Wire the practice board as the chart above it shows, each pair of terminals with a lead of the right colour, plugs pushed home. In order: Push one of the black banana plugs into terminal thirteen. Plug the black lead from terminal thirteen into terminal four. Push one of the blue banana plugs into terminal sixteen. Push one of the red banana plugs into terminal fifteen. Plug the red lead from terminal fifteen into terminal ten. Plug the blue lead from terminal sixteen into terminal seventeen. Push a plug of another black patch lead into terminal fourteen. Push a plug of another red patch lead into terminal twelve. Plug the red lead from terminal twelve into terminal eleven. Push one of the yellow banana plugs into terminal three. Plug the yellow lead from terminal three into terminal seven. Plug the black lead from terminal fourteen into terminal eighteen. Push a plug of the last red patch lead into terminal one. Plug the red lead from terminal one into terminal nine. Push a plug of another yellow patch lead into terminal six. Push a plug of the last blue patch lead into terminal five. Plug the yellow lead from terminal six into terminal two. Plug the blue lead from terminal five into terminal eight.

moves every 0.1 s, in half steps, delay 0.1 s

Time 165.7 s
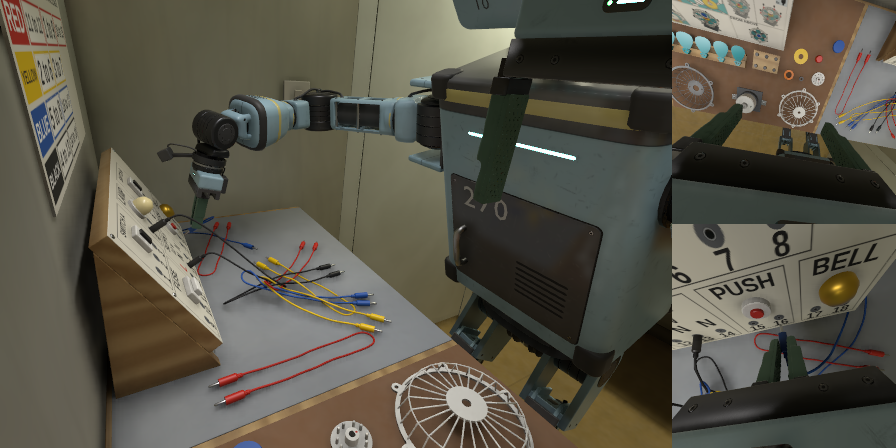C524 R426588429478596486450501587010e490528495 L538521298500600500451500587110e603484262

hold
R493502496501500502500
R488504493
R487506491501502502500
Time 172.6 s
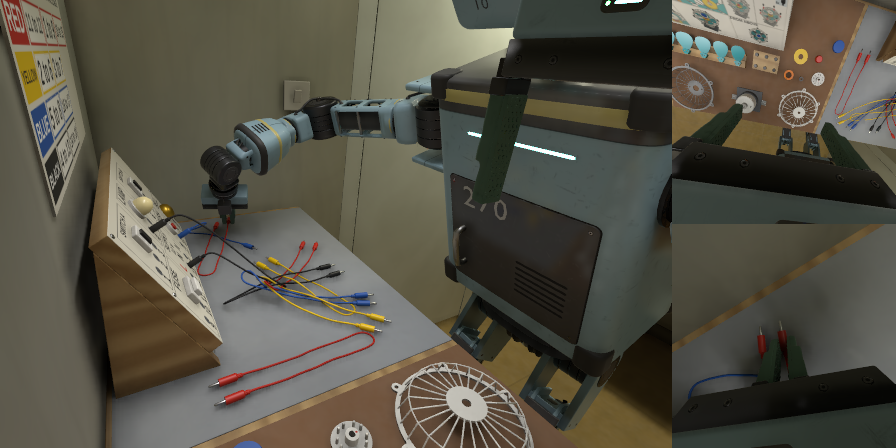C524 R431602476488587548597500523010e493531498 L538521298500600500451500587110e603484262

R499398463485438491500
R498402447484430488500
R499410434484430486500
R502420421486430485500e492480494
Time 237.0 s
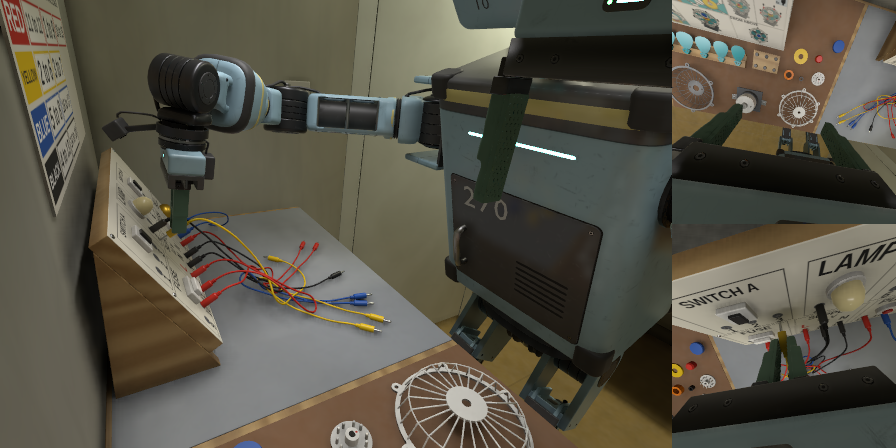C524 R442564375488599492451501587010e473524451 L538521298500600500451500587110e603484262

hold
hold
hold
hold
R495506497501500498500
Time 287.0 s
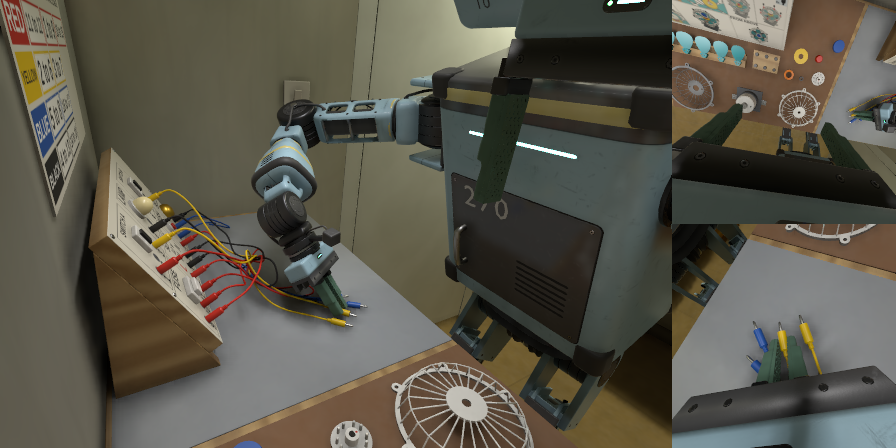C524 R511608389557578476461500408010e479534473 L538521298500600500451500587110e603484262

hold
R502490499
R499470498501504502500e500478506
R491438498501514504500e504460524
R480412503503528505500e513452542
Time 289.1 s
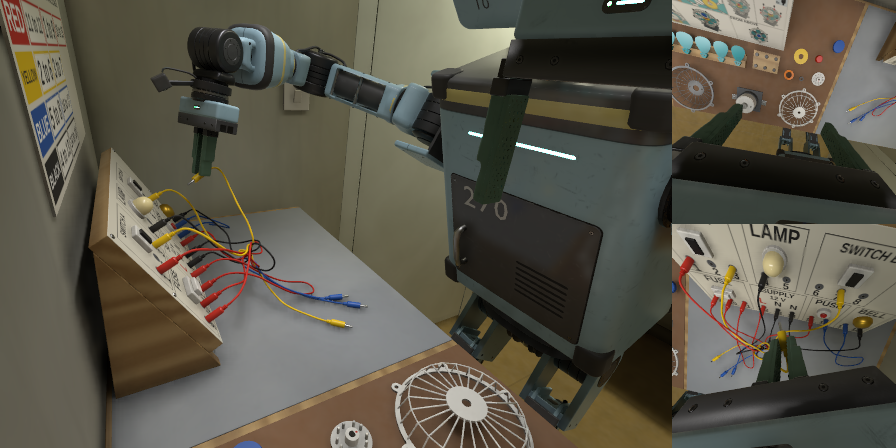C524 R437551409487597482422501563010e486505486 L538521298500600500451500587110e603484262

R427554507511552493500
R456550499507538494500
R476538496503522497500
R489524497502510499500
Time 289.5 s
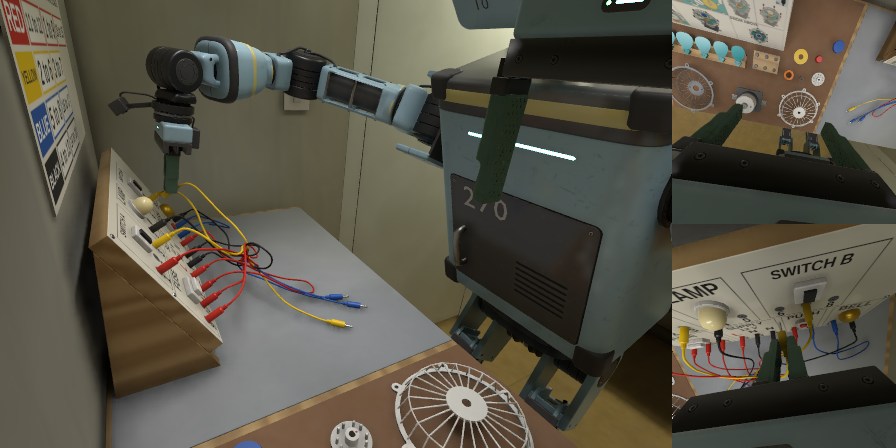C524 R423562410489599492449501586010e480506474 L538521298500600500451500587110e603484262

R498512499
R500506500
hold
hold
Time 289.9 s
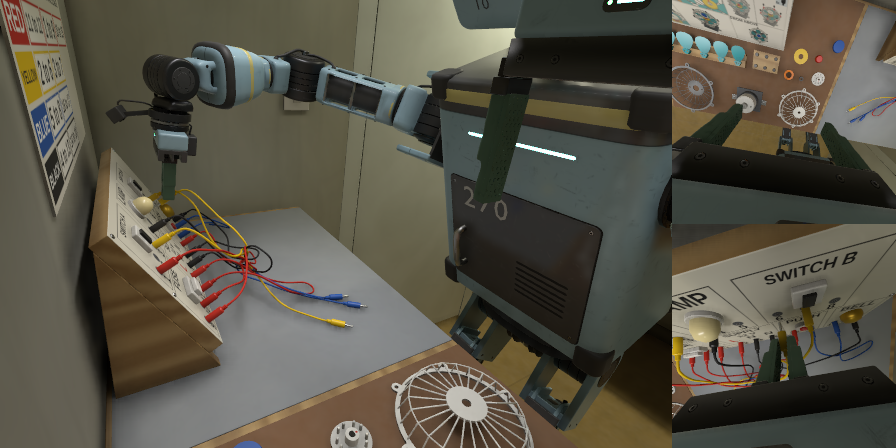C524 R422564410488599493451500587010e480507473 L538521298500600500451500587110e603484262

hold
hold
hold
hold
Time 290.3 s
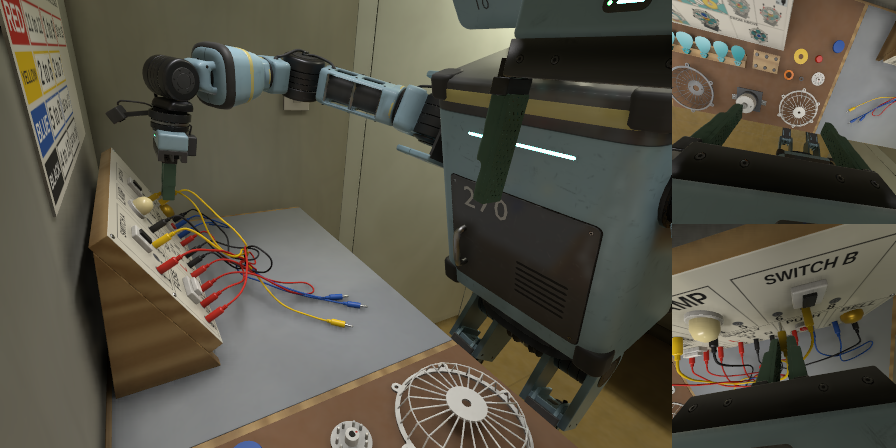C524 R422564410488599493450500587010e479507473 L538521298500600500451500587110e603484262

hold
hold
hold
hold
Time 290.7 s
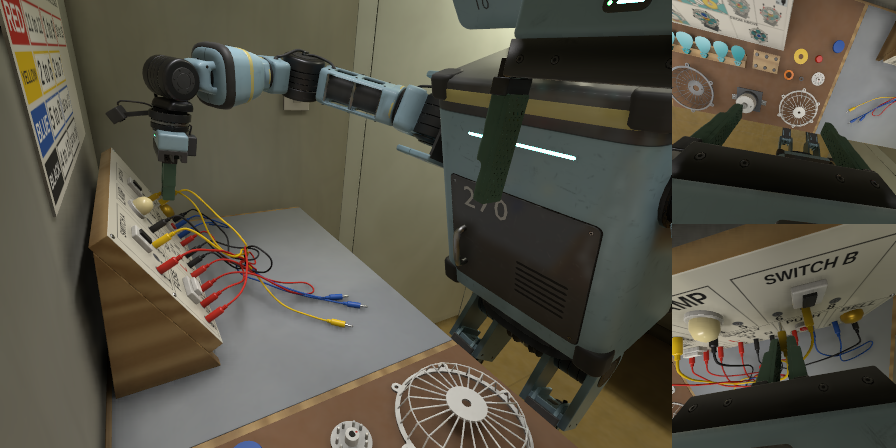C524 R422564410488599493450500587010e479507473 L538521298500600500451500587110e603484262

hold
R492502494498500501500
R485504491497498503500
R485506489
R485506491
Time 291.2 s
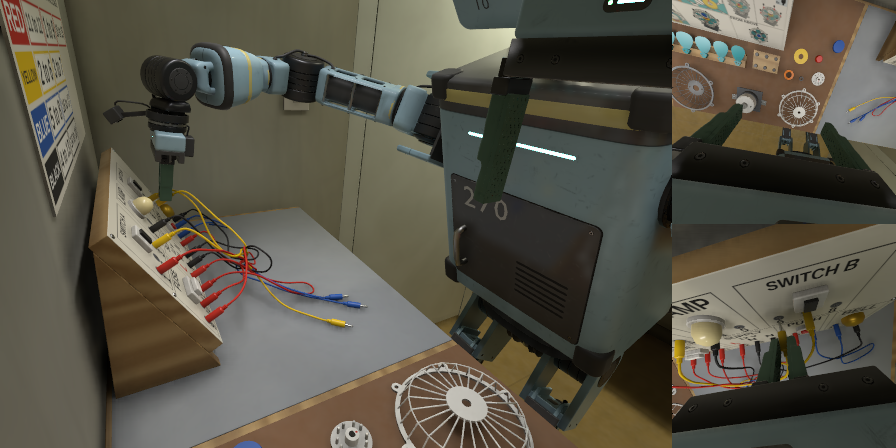C524 R421565409488599492450501587010e479507472 L538521298500600500451500587110e603484262

R485508491
R485510491
R483512490
R481514490
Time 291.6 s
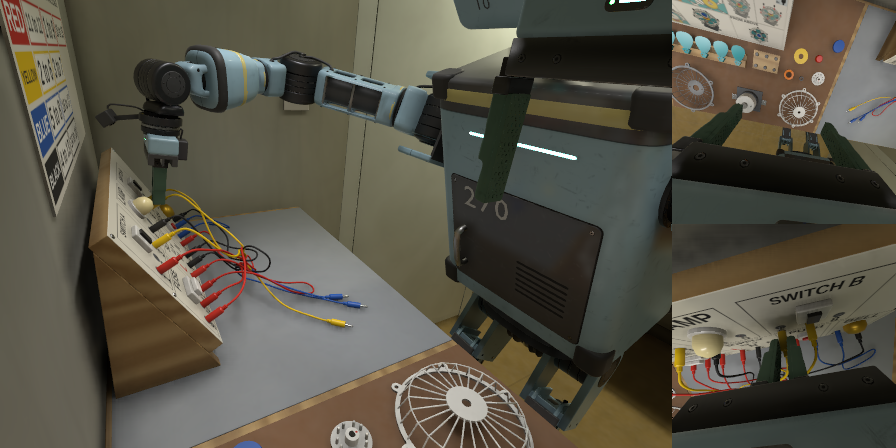C524 R418566408488599492450501586010e478508469 L538521298500600500451500587110e603484262

R481514490
R488508495
R493504498
R498502501
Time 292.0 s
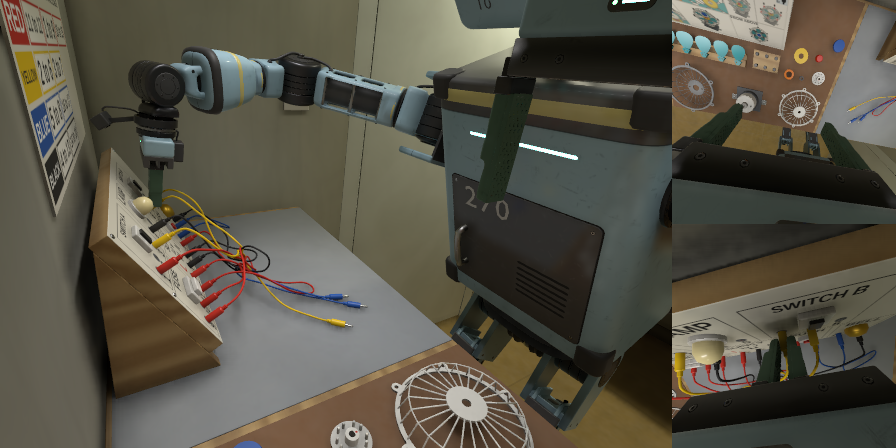C524 R417567407489599492450501586010e477509466 L539521298500600500451500587110e603484262

R498500501
hold
hold
hold
R495502497500496494500
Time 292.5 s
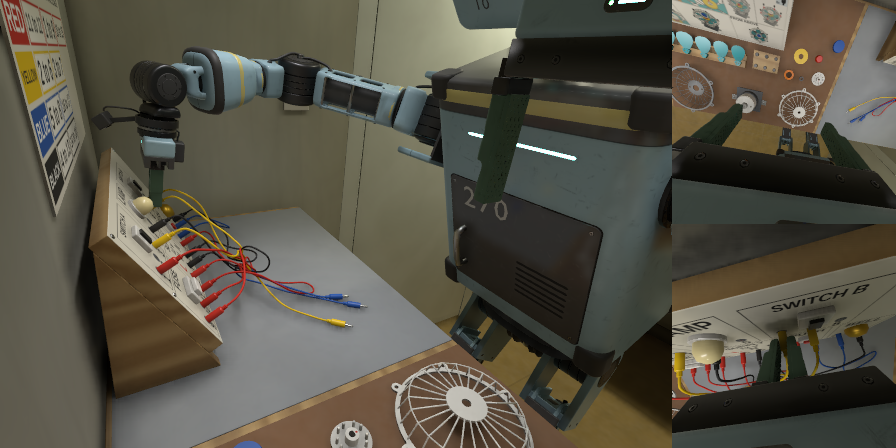C524 R417567407488599492450501586010e477509467 L538521298500600500450500587110e603484262

R490504494503492487500
R490506494502494491500e492498471
hold
R491508496495502512500
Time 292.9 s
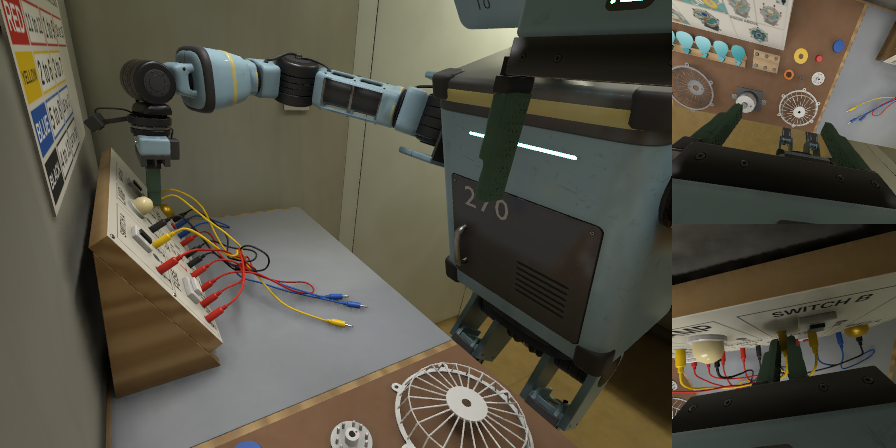C524 R417567407495600493447503585010e476508463 L538521298500600500451500587110e603484262

R493508496493506520500
R493508496494504516500
hold
R490508494499498498500
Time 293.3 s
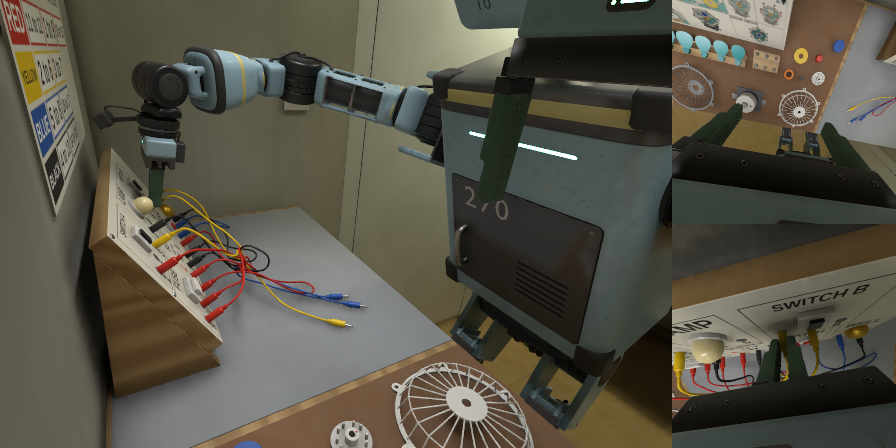C524 R417567407486599491449501586010e478508468 L539521298500600500451500587110e603484262

R488508495500498494500
hold
R490508494
R495506497
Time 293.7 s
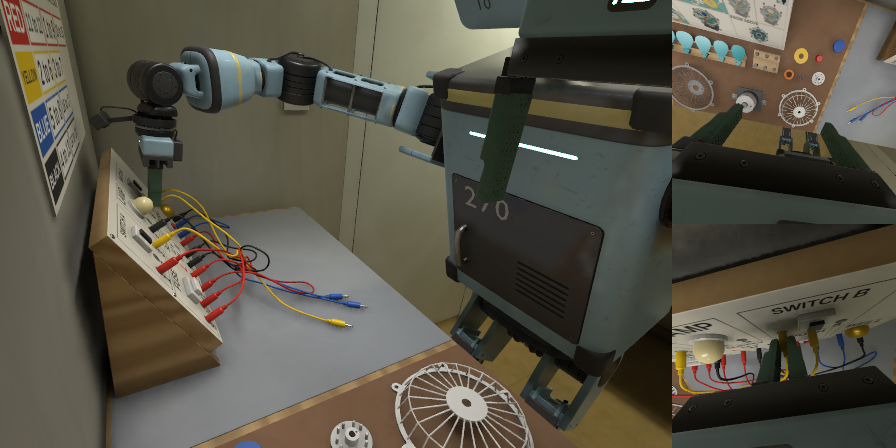C524 R417567407490599491449503586010e477508466 L539521298500600500451500587110e603484262

R500502500499498502500
hold
hold
hold
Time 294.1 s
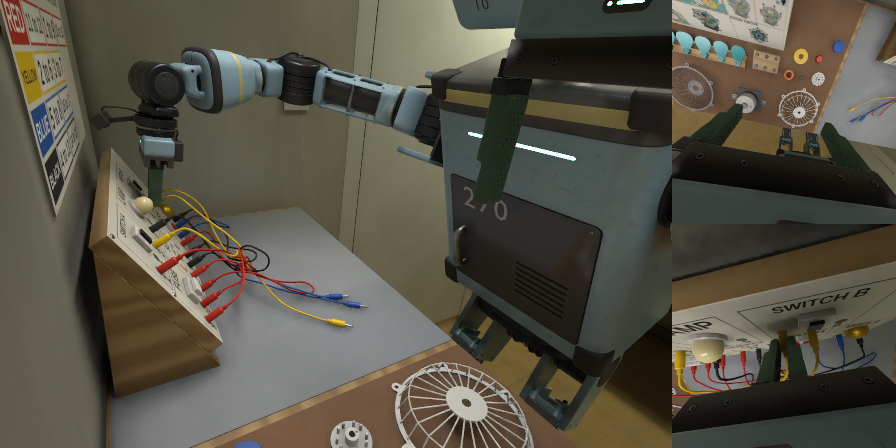C524 R417567407489599491448502585010e477508467 L538521298500600500450500587110e603484262

R498502499500500500500
R495504497
R493504496
R491506496
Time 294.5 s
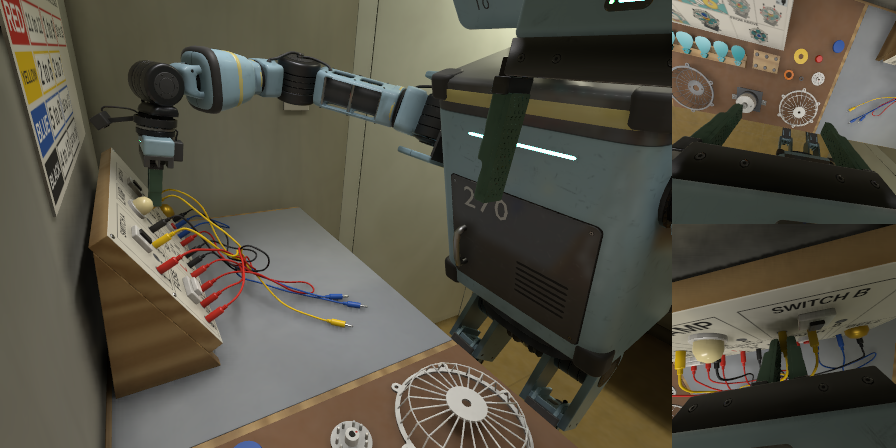C524 R417567407490599491448502585010e477508467 L538521298500600500451500587110e603484262

hold
hold
R498502501
R503500503
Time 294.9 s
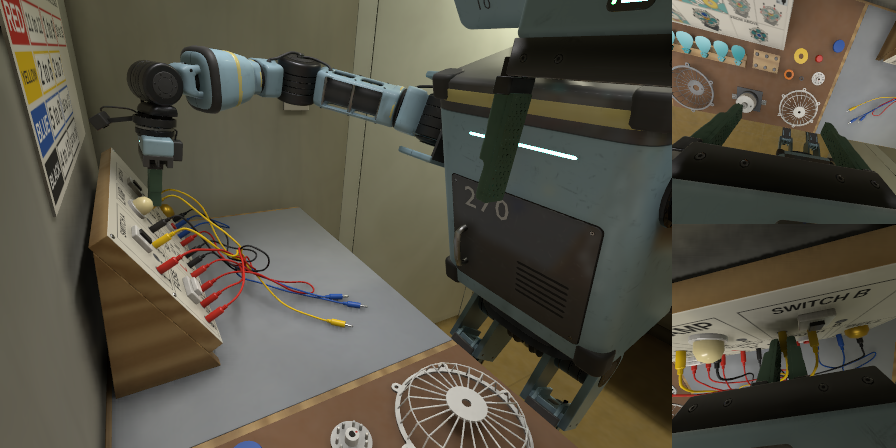C524 R417567407490599491448502585010e477508466 L538521298500600500451500587110e603484262

R505498503
hold
hold
R502498501499500498510
R502498501501500498507
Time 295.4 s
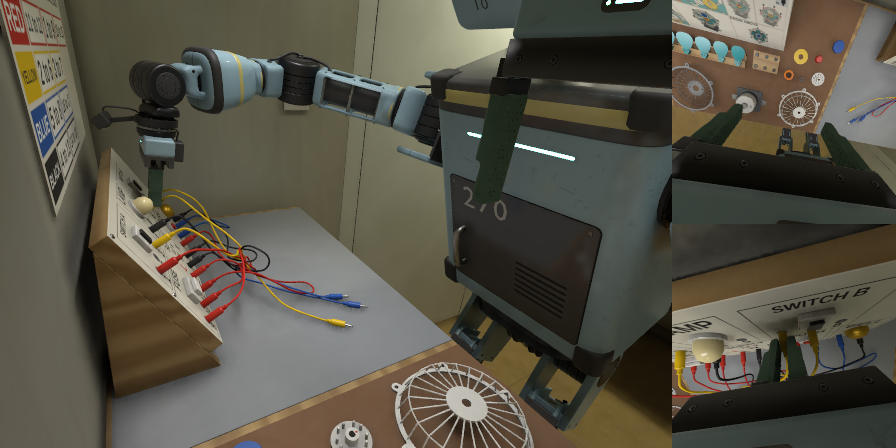C524 R417567407489599491448502585010e478508468 L538521298500600500450500587110e603484262

hold
R502500501500500500500
R501498502
R502488501
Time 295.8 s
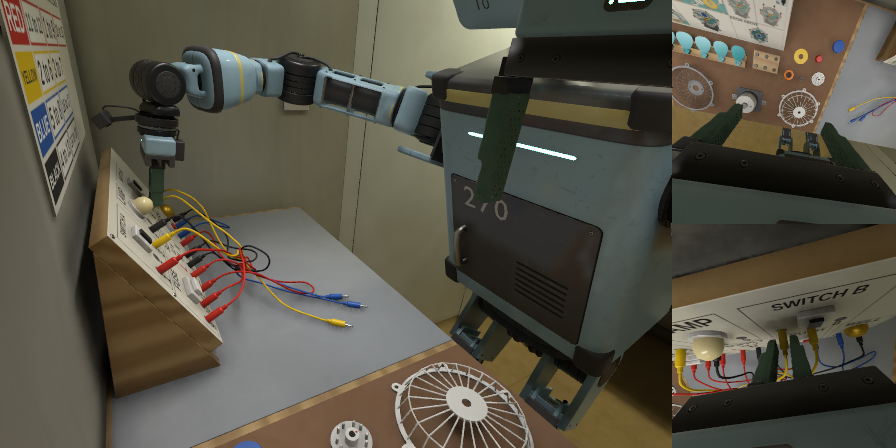C524 R418567407489599491448502585017e478508468 L538521298500600500451500587110e603484262

R509472504500498500500
R524450506499486502500e512476524
R539430506497470505507
R559428503493454506500
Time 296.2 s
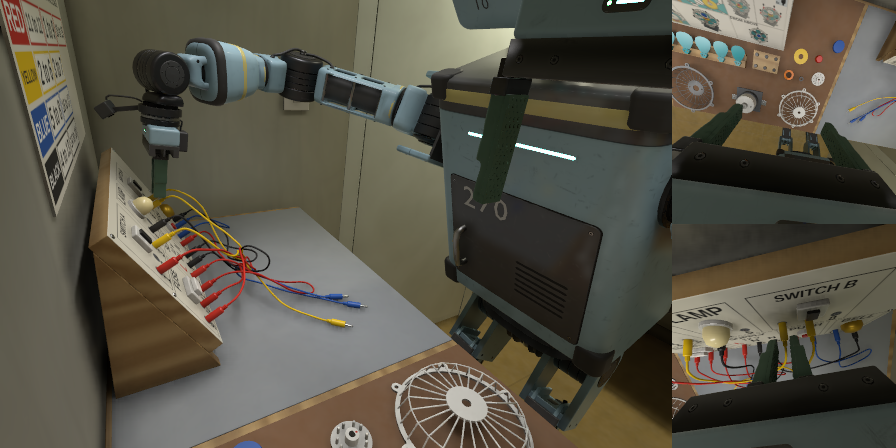C524 R420560408489599490444502583017e479505471 L538521298500600500451500587110e603484262

R576440499492440508500
R590458495490434509500
R599476491489432507500
R604496487489432505500e526512551
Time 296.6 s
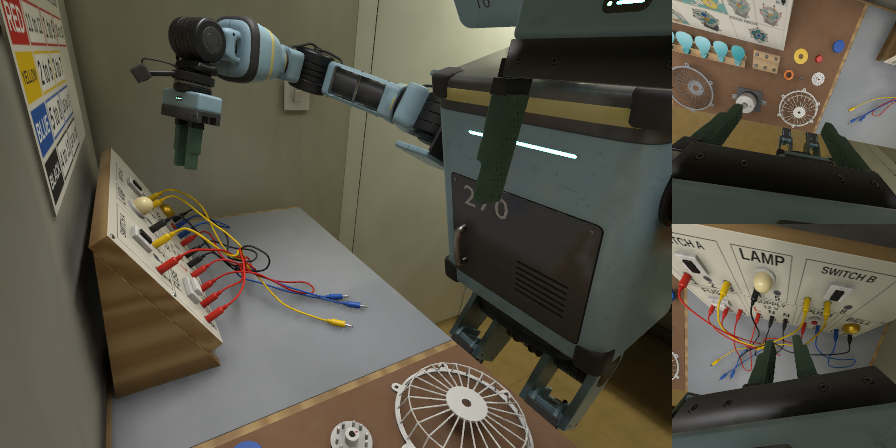C524 R436547408489597479416502554024e485504483 L538521298500600500451500587110e603484262

R606510485488432503500
R607526482485432500500
R603538483485432498500
R599544484487432497500
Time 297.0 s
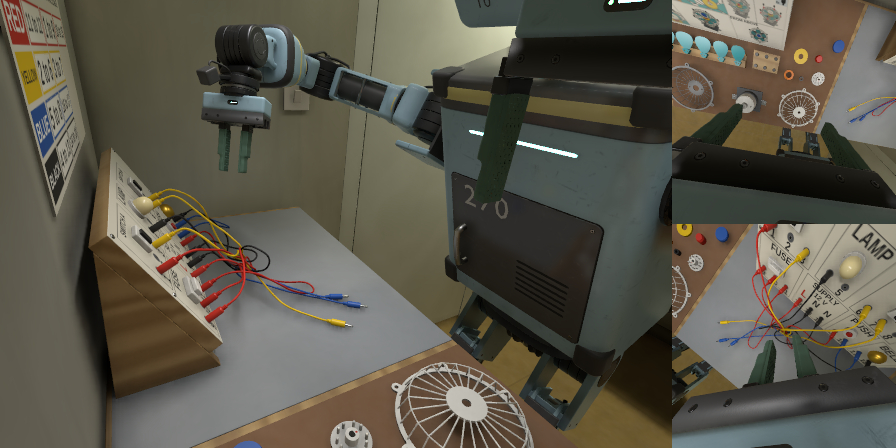C524 R459548405499594467400501505024e490508493 L538521298500600500451500587110e603483262

R597552483486432495500
R595558483486432493500
R592564486488432493500e496514499
R584568490490434492500
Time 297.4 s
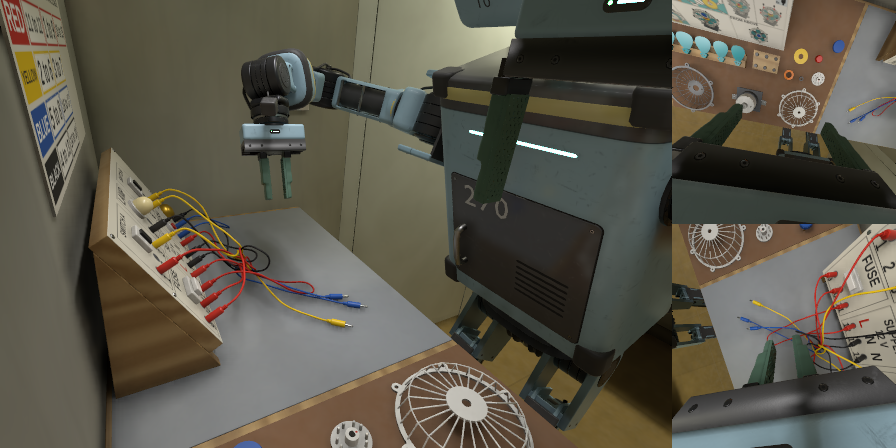C524 R480559402520591462411501455024e492514497 L538521298500600500451500587110e603484262

R578572490489434490500
R572580491491432488500
R563586496493432487500
R553590498495434487500
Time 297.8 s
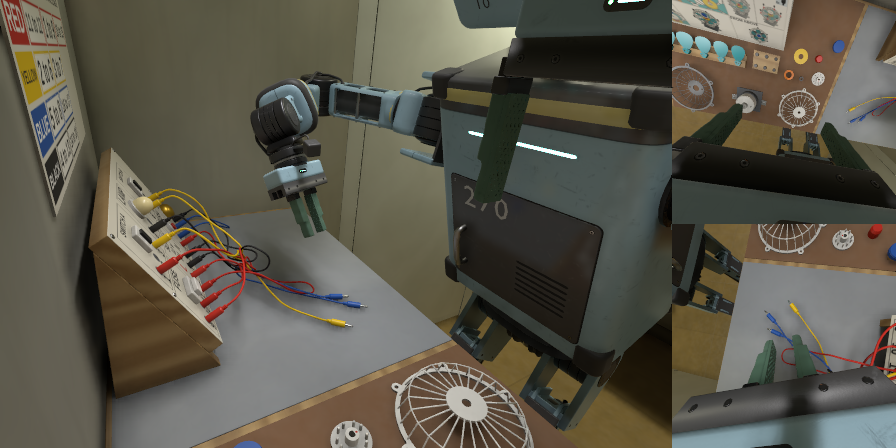C524 R497575400543586471444501417024e487518491 L538521298500600500451500587110e603484262

R542588501495436489500e464534433
R528576503496446491500e471528437
R514558505498458492500
R505536503499476496500
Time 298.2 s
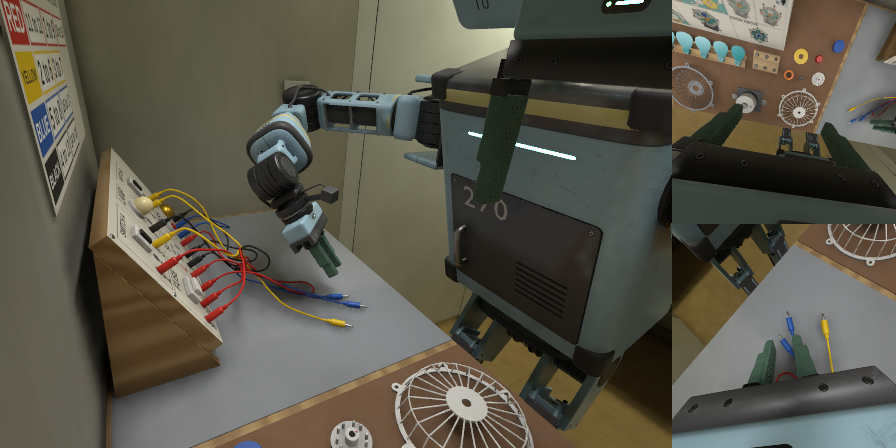C524 R507594400559580493487500401024e480526478 L538521298500600500451500587110e603484262

R502522501499490498500
R499510502
hold
hold
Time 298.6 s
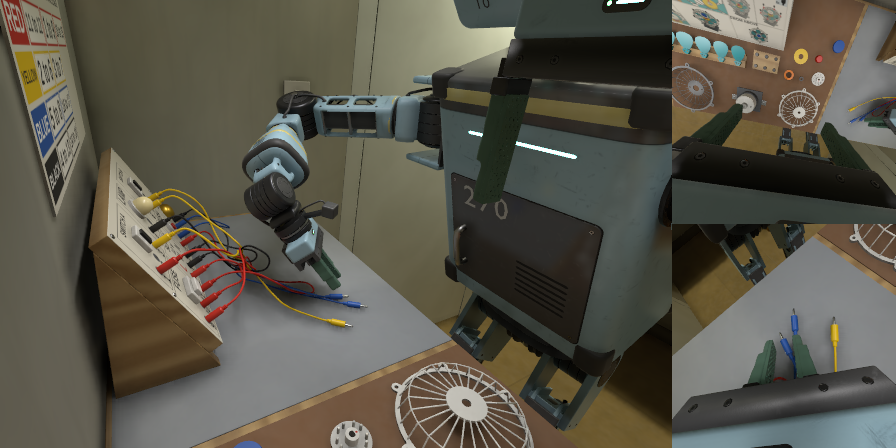C524 R508599400562579499499500400024e479529473 L538521298500600500451500587110e603484262

hold
R499500498
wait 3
R500516500501496510497
R498530499501490518500
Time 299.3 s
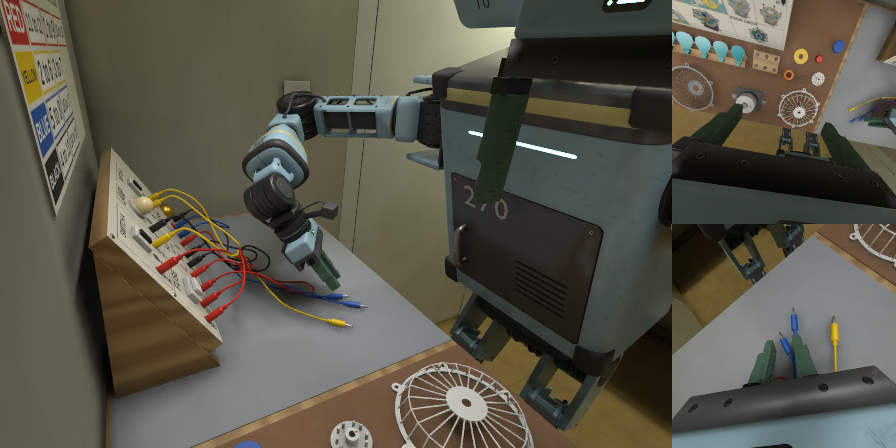C524 R507600400561580499499500400024e479529473 L538521298500600500451500587110e603484262

R498534499500492515500
R498532501
R499524502
R499510502
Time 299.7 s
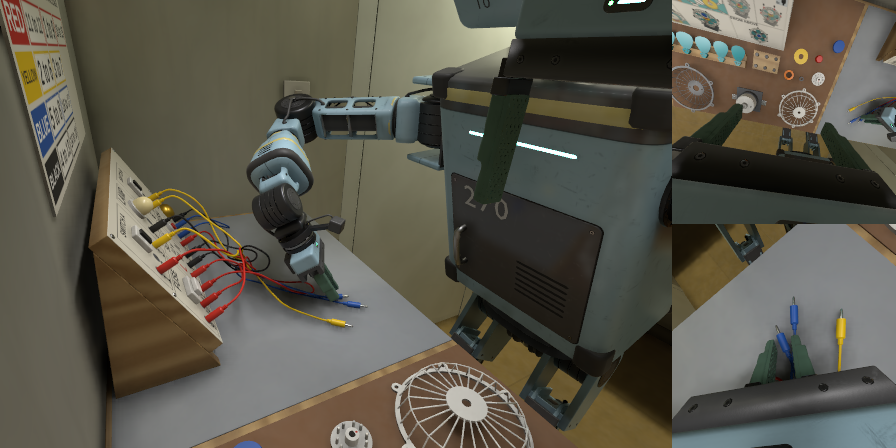C524 R507607400554584502504500400021e478531471 L538521298500600500451500587110e603484262

R497502511
R495500520
R496504518
R498506507e500498500
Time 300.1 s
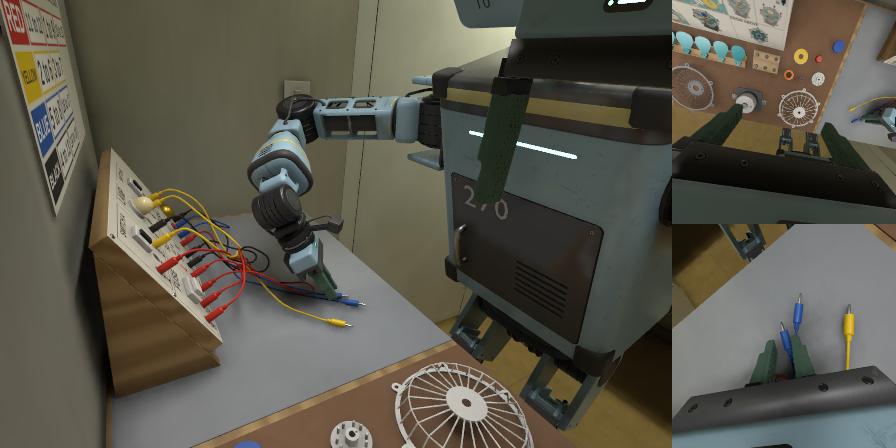C524 R506608403554584502503500400022e479531473 L538521298500600500451500587110e603484262

R501506502502500499500e497496497
hold
hold
R501504502500500500478
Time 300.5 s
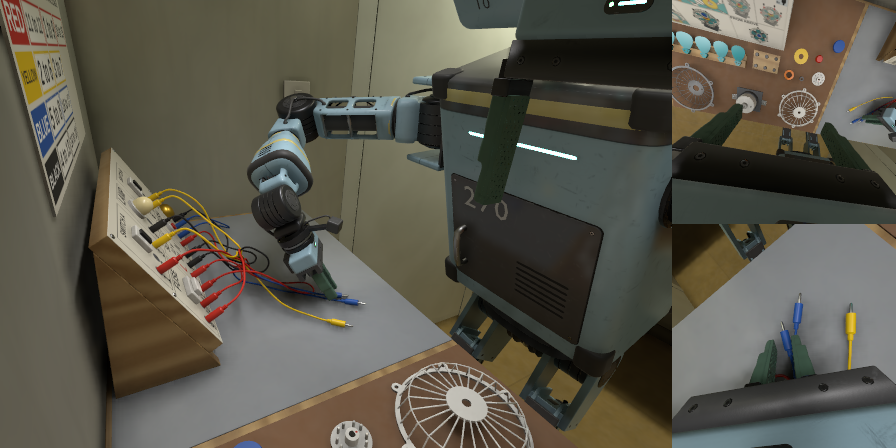C524 R506608403554584501503500400022e479530473 L538521298500600500451500587110e603484262

hold
hold
R500504506
hold
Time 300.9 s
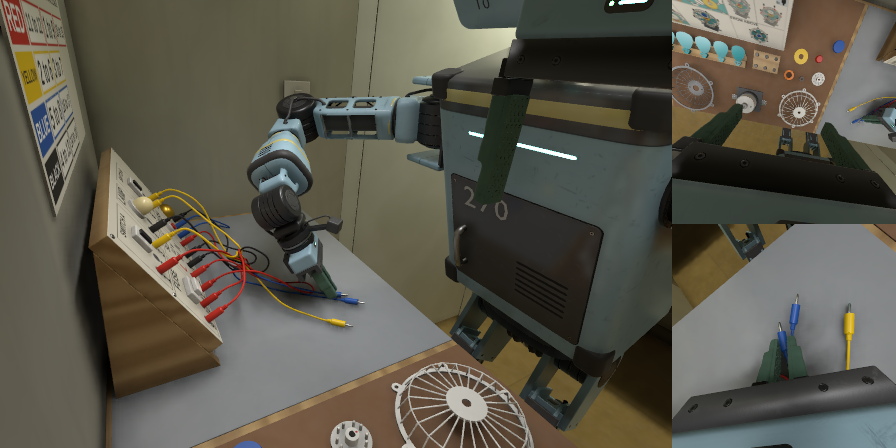C524 R506608402554584501503499400011e479531473 L538521297500600500450500587110e603484262

hold
hold
R500494506
R500478506504502501500
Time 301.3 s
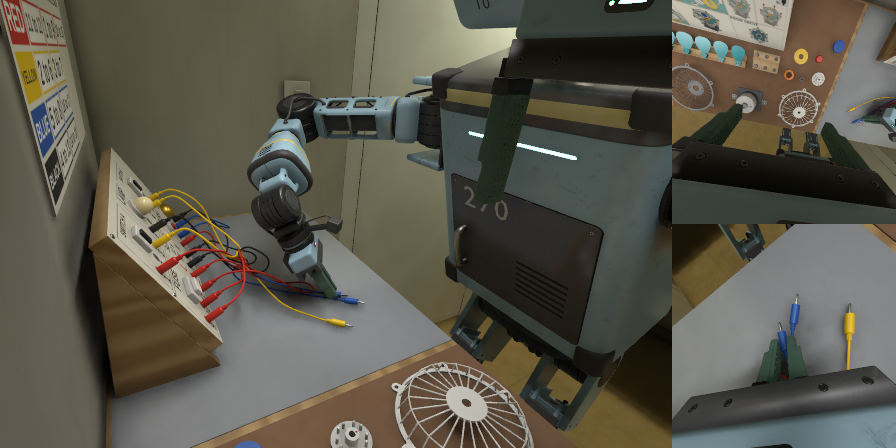C524 R506608403554584501503499400010e479531474 L538521298500600500451500587110e603484262

R496454501505514503500
R491432496508530506500
R484420496511548510500e516458539
R478418495515562509500e519454542
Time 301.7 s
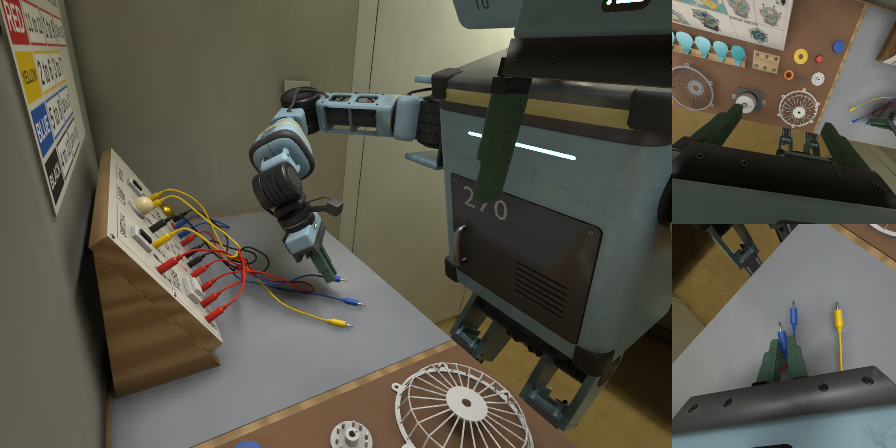C524 R505597403551586497487504401010e480526478 L538521298500600500451500587110e603484262

R470420497519568508500e520458536
R463422499520570505500e518466530
R456424499521570501500e515470525
R452430500520568497500e513472519
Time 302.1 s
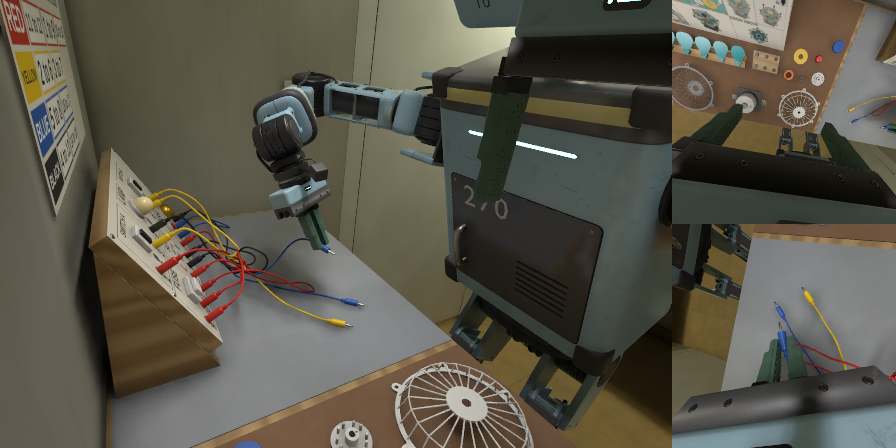C524 R497579403541590485440514422010e484517486 L538521298500600500451500587110e603484262

R444430500520568497500
R440434501519568493500
R436444500520570489500
R430446500517570487500
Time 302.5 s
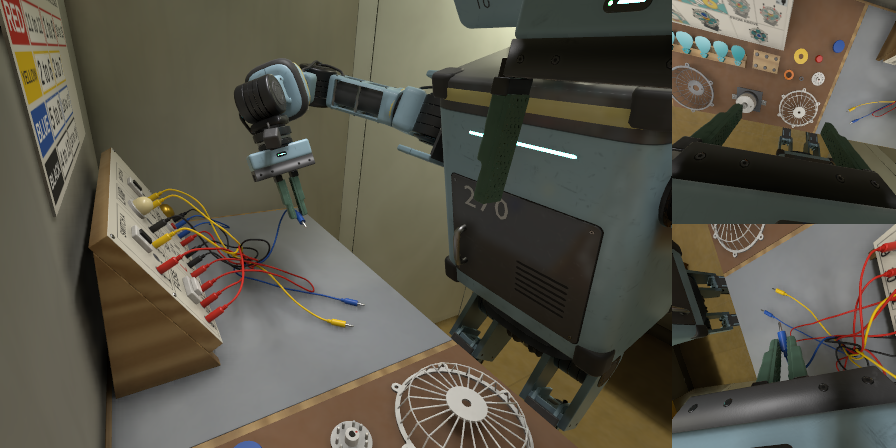C524 R485564403536591478410527465010e487512489 L538521298500600500451500587110e603484262

R428452500515568486500e501476496
R423456499512568484500
R419464498511568485500
R417472497508568483500
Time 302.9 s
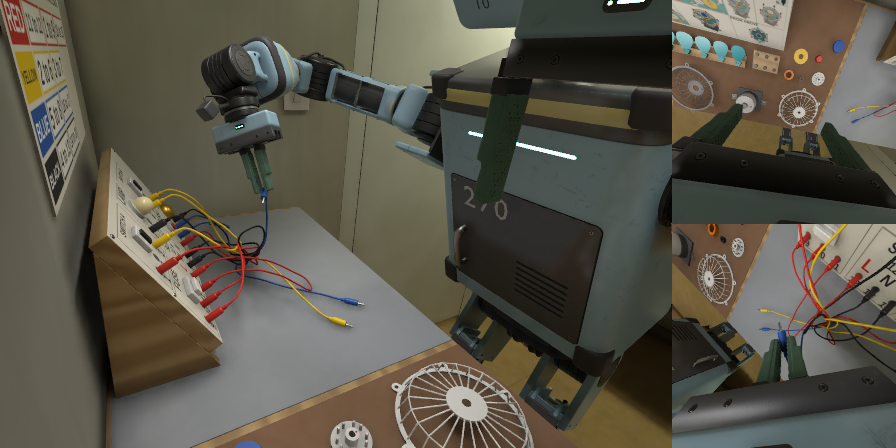C524 R469554403533590470410539517010e487507488 L538521298500600500451500587110e603484262

R414482494505570480500
R411492492501568481500
R411504490499568482500e492498484
R415518489497570480500e492502486
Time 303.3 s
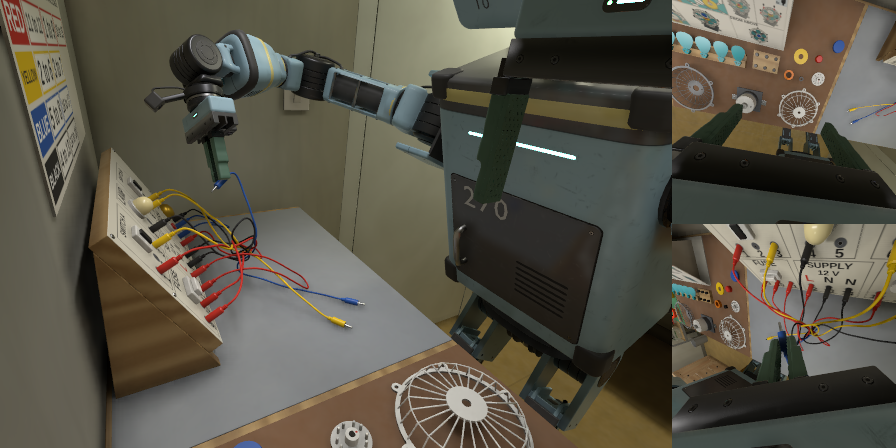C524 R449550401527586457437550560010e485507484 L538521298500600500451500587110e603484262

R420536486494568483500e494516493
R428550486492566486500e496524499
R447548487491556488500e499518504
R468538490492544492500
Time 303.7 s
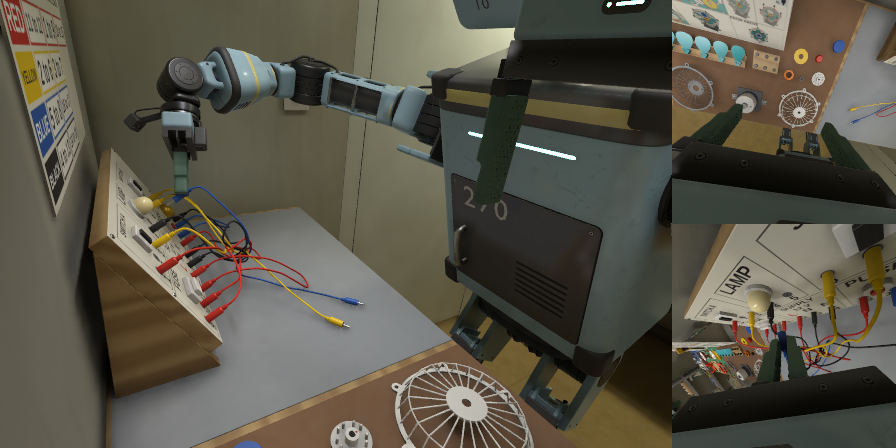C524 R433559398514581443481559579010e483510482 L538521298500600500451500587110e603484262

R484528494495526495500
R493516496498510499500
R497510497
hold
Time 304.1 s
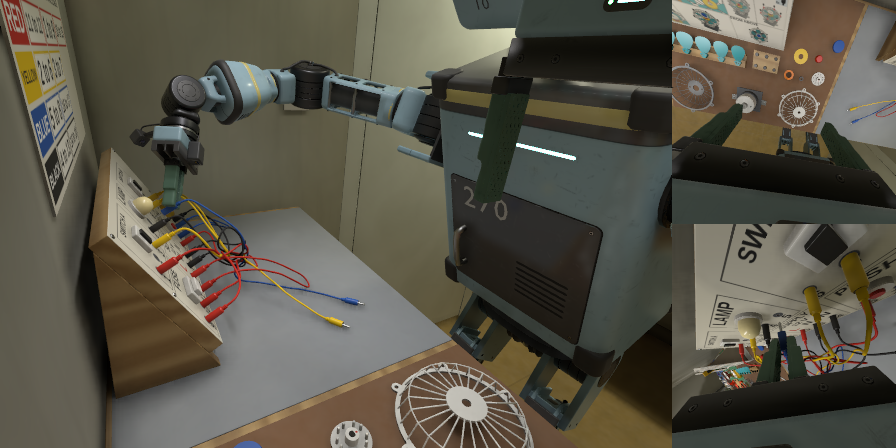C524 R429564397506579439496562579010e483512483 L538521298500600500451500587110e603484262

R500500500500500500500
hold
R500500500
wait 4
R495500497
R490500494499500498500
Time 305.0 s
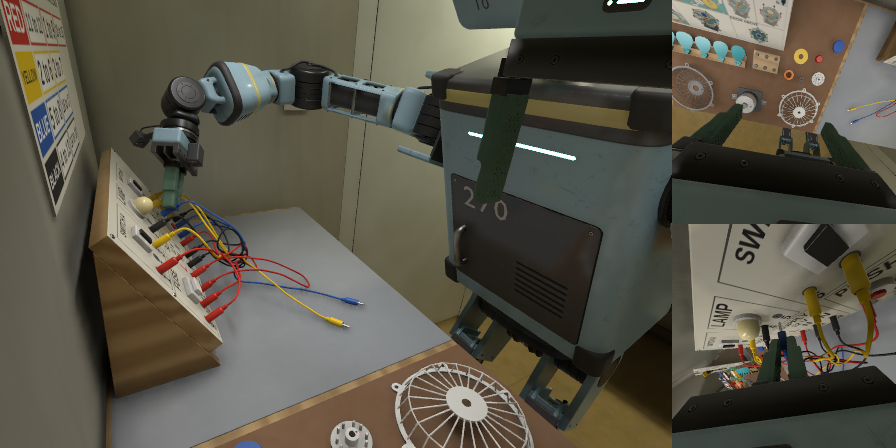C524 R429564397506579439496562579010e483512482 L538521298500600500451500587110e603484262

R488504495
R486506493
R485508491
R485510491
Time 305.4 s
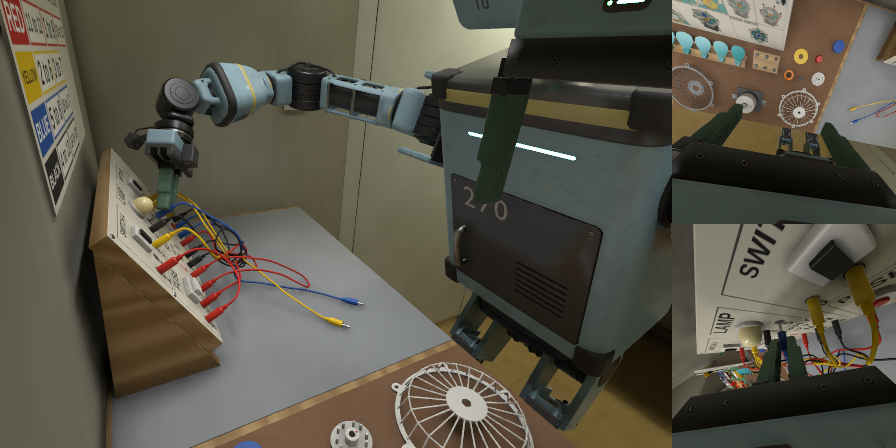C524 R427565396507579439497562579010e481512480 L538521298500600500451500587110e603484262

R483512490
R481512490
R483512492
R488510493
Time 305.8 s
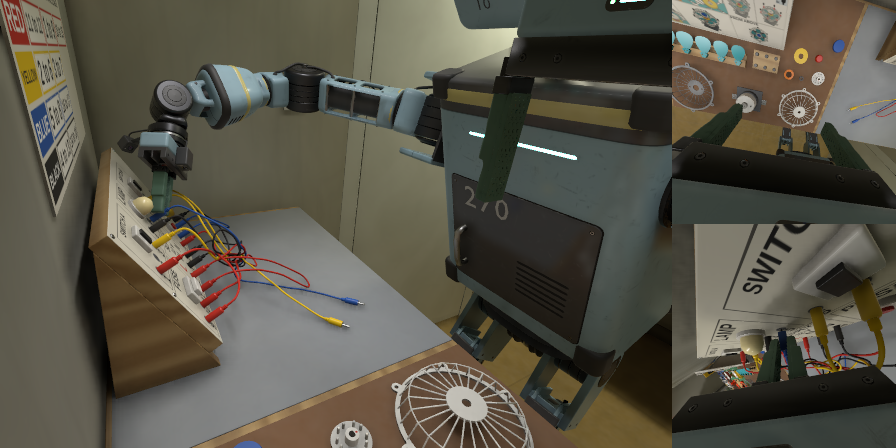C524 R425566394508578439496562579010e480513476 L539521298500600500451500587110e603484262

R498502499
R501500502
R502498501
hold
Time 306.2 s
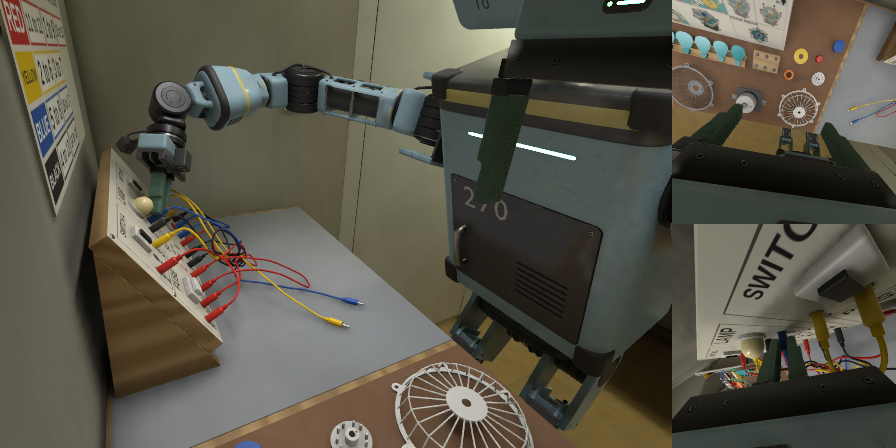C524 R425567394507579439496562579010e480514477 L538521298500600500451500587110e603484262

hold
R501498502500500500510
R502498501500500500507
hold
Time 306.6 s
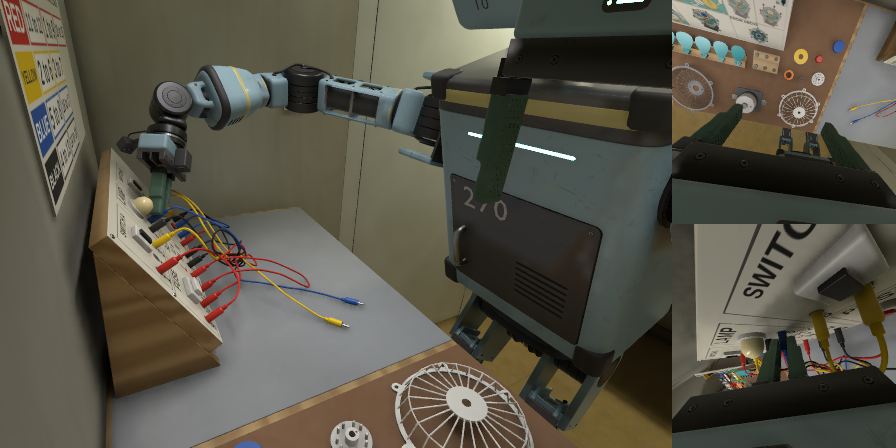C524 R425567394507579439497562579013e480513477 L538521298500600500450500587110e603484262

hold
hold
R503494505
R512484513500498500500
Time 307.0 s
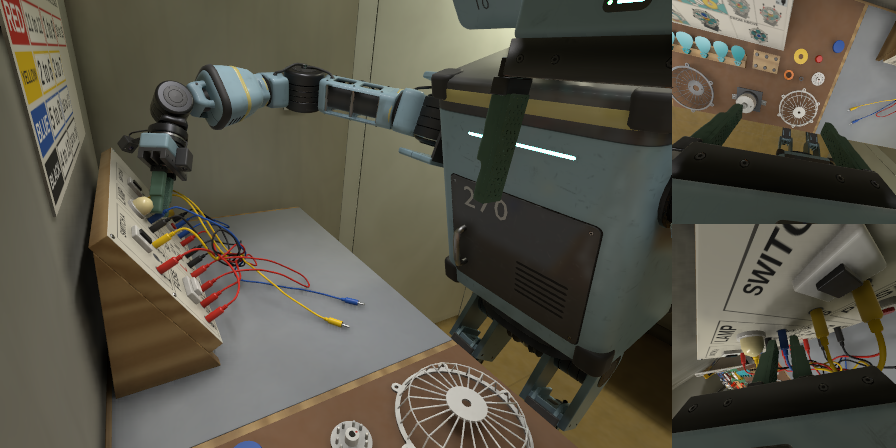C524 R425566394507579439497562579017e480513477 L538521298500600500451500587110e603484262

R530474521503486503500
R552472524506472509505e515480527
R571480519508454514500
R583494509509440518500
